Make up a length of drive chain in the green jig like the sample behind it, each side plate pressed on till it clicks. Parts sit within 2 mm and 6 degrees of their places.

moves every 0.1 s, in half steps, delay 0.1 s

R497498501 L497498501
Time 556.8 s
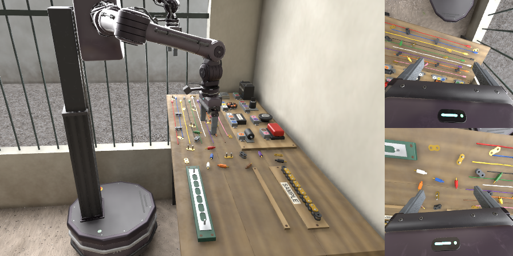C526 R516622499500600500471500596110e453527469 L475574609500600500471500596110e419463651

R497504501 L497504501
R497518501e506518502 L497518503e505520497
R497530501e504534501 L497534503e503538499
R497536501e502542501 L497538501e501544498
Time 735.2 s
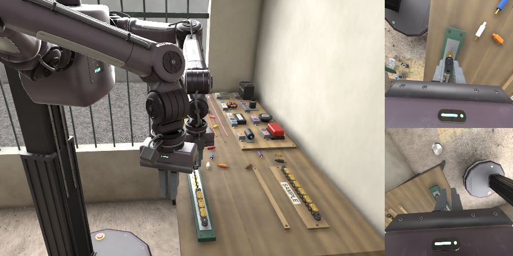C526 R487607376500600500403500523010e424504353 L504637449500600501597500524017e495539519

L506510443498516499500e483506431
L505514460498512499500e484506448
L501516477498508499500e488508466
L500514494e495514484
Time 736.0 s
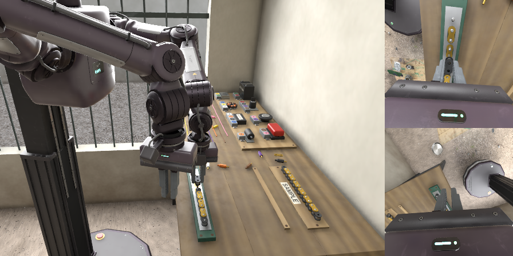C526 R487607376500600500403500523010e424504353 L505641436500600500599500512017e491542503

L497500501500502500500
L496502505
L497502508
L498504506
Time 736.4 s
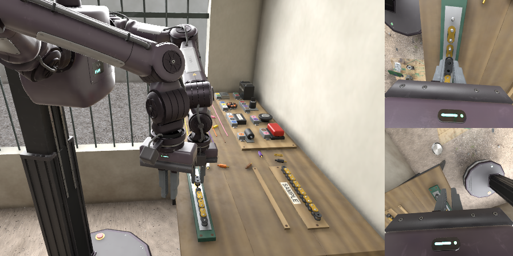C526 R487607376500600500403500523010e424504353 L505642437500600500599500511017e491542503

L499508504
L497510501
L499512504
L499518504
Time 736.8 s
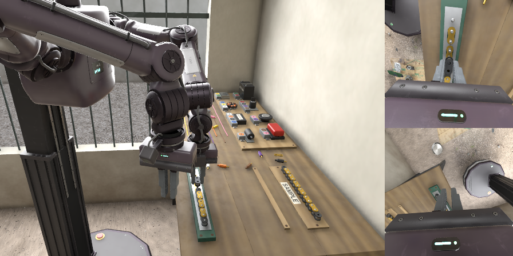C526 R487607376500600500403500523010e424504353 L505643437500600500599500511017e491542503

L499500502
hold
hold
hold
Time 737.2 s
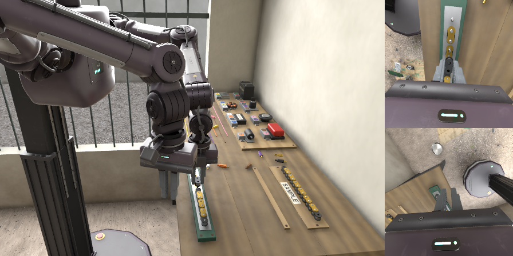C526 R488607376500600500403500523010e424505353 L506643436500600500599500511017e491543503

hold
hold
hold
L497496503
L497494503
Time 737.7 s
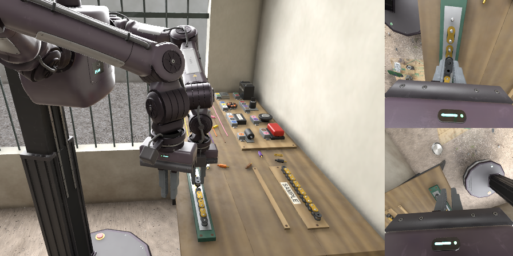C526 R487607376500600500403500523010e424504353 L505643437500600500599500511017e491542503

L497492503
hold
L499496502
L499496502
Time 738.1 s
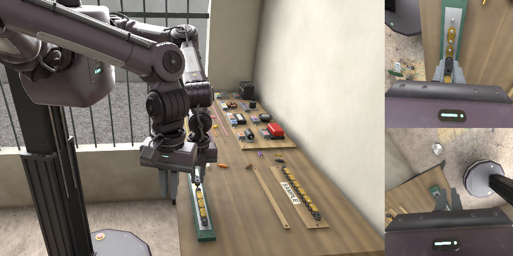C526 R487607376500600500403500523010e424504353 L505642437500600500599500511017e491542503

hold
hold
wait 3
L498500506
hold
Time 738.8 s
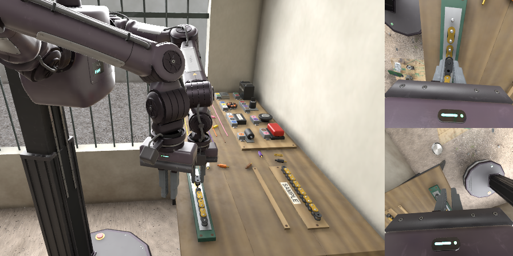C526 R487607376500600500403500523010e424504353 L505641437500600500599500511017e491542503

hold
L497498503
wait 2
L497500501
L497504501
L497508503
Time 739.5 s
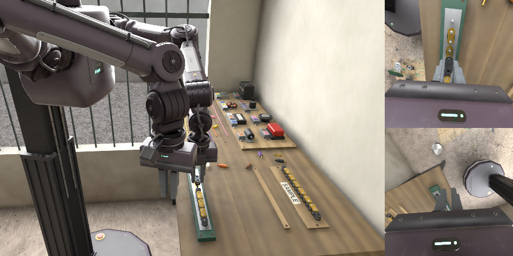C526 R487607376500600500403500523010e424504353 L505642437500600500599500511017e491542504

L499508504
L499510504
L499510504
L497510503
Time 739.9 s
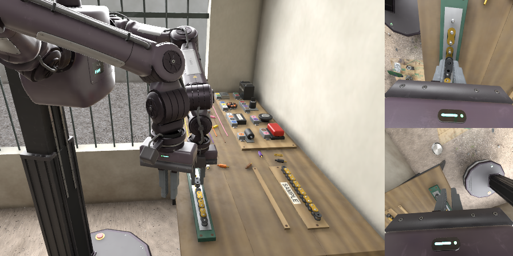C526 R487607376500600500403500523010e424504353 L505644437500600500599500511017e491543503

L497508503
L497508501
L499510502
hold
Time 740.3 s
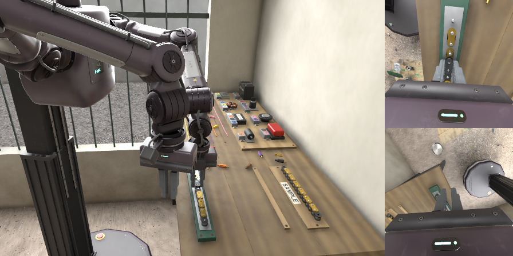C526 R487607376500600500403500523010e424504353 L505646437500600500599500511017e491545503

hold
L497500503500500500510
L497500503500500500508
hold
hold
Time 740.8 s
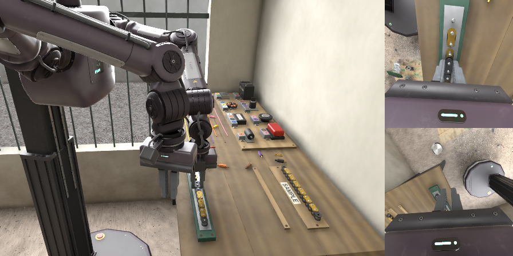C526 R487607376500600500403500523010e424504353 L505647437500600500599500511021e491545503

L499496502
L499476502
L497456508
L494452542501502498500
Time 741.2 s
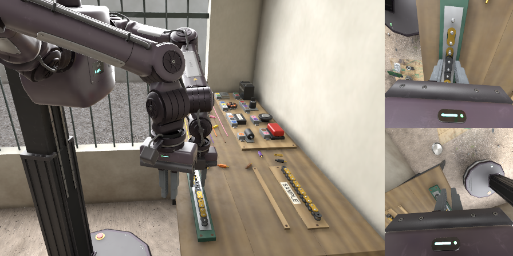C526 R487607376500600500403500523010e424504353 L505644437500600500599500511025e491544503

L492460580500504500500e523464575
L492474607500504500500
L490488619500504500500
L489498621500504500500
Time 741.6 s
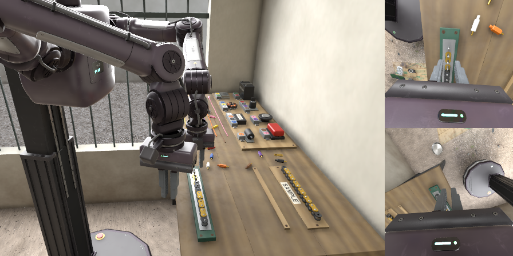C526 R487607376500600500403500523010e424504353 L504637455501600500600499508025e495537519

L489500621500506500500
L490498619501506503500e487484607
L490498619501504503500e478484604
L489500621500504500500e468488601
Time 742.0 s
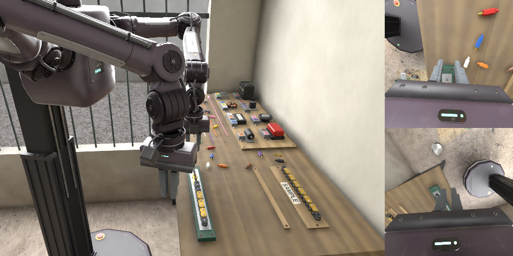C526 R487607376500600500403500523010e423505353 L501637485500600500600500504025e492534550

L489500621500506500503e459490604
L489500621500506500500e449490601
L491500621500504500500
L490500619502504501500
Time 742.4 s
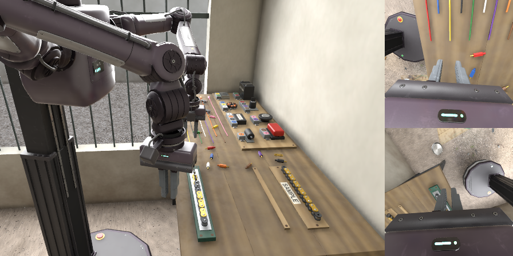C526 R487607376500600500403500523010e424504353 L499637508500600499600500500028e484532568

L490500619502506501500e419518589
L490498619500506500500
L489498621500504500500
L489498621501504498500
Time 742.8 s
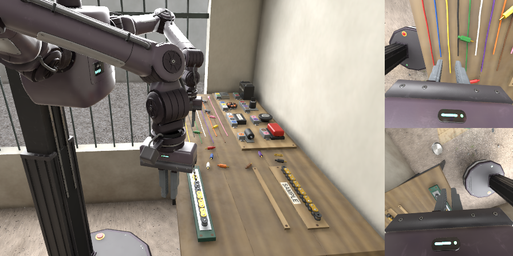C526 R487607376500600500403500523010e423505353 L497637534500600499600500496028e465534589

L489500621502506501500
L490500619502506501500
L492500618
L492498618501504498500
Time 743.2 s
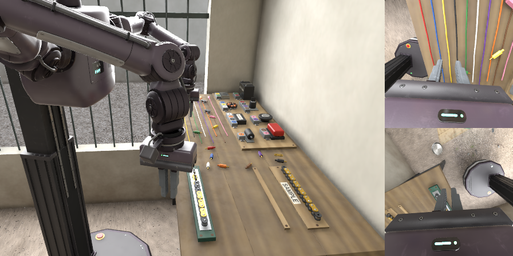C526 R487607376500600500403500523010e424505353 L494637561500600499600500493028e442539601

L490498619502506501500
L488498618502506501500
L488500616500506500500
L491500609501506498500
